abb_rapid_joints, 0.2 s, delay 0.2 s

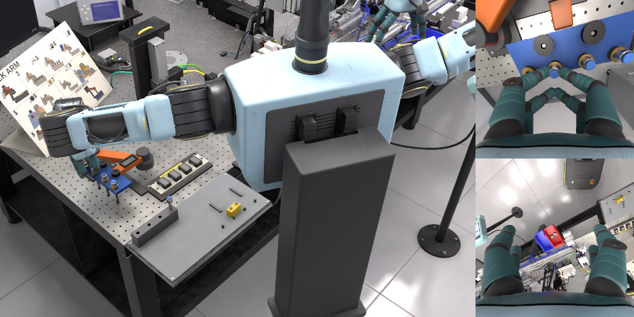R joints 36 120 -10 130 -53 95 120, 291 -347 496, 0 0 -100, 0 100 0, 112, tips 19 -66 131, 19 66 131, -19 66 131, -19 -66 131. L joints 54 67 -80 73 -96 62 -156, 459 474 116, 2 -1 -100, -95 -30 -1, 7, tips 18 12 128, 19 -12 130, -19 -4 128, -19 5 128. Torso joints 920. Base. Camera -758 395 1180, 71 -22 -67, -30 -95 0
T_ROB_R: MoveAbsJ [35.9,119.9,-10.3,130.1,-52.9,94.9,119.5], vmax, fine, tool0;
T_ROB_R: g_MoveTo 111.7;
T_ROB_R: Set_thumb [18.6,-65.8,131.2];
T_ROB_R: Set_index [18.6,65.7,131.2];
T_ROB_R: Set_middle [-18.6,65.7,131.2];
T_ROB_R: Set_ring [-18.6,-65.7,131.2];
T_ROB_L: MoveAbsJ [54.1,66.9,-80.3,72.7,-96.0,62.3,-156.5], vmax, fine, tool0;
T_ROB_L: g_MoveTo 7.5;
T_ROB_L: Set_thumb [18.2,11.6,128.4];
T_ROB_L: Set_index [18.6,-12.1,130.4];
T_ROB_L: Set_middle [-18.6,-4.2,127.8];
T_ROB_L: Set_ring [-18.6,4.8,127.7];
Set_torso [920.3];
Set_base [0.0,0.0,0.0];

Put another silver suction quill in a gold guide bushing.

T_ROB_R: MoveAbsJ [36.2,119.9,-10.5,130.3,-52.9,94.9,119.6], vmax, fine, tool0;
T_ROB_L: MoveAbsJ [54.3,66.9,-80.4,72.9,-96.5,62.6,-156.1], vmax, fine, tool0;
T_ROB_L: g_MoveTo 0.0;
T_ROB_L: Set_thumb [18.3,-19.6,108.0];
T_ROB_L: Set_index [18.6,35.1,87.4];
T_ROB_L: Set_middle [-18.6,33.5,91.4];
T_ROB_L: Set_ring [-18.6,-32.5,92.3];
Set_base [0.1,0.0,0.0];
